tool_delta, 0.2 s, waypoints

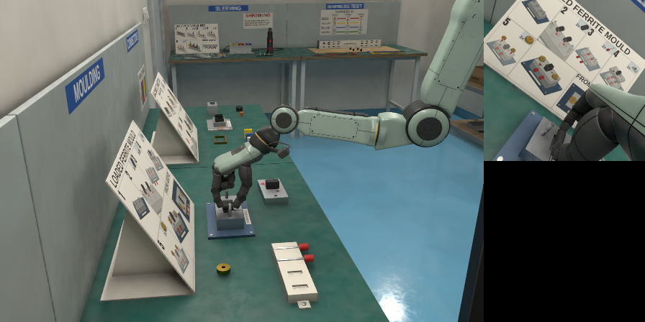R -43 529 1101, -12 99 -1, -99 -12 -10, 12, tips 20 34 148, 21 77 150, 9 54 75, -13 52 68. Base. Camera 597, 0 35 94, 100 1 0

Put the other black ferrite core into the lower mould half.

R500498505500500500488t500510498i502489497m500500501r500500500 B500500500
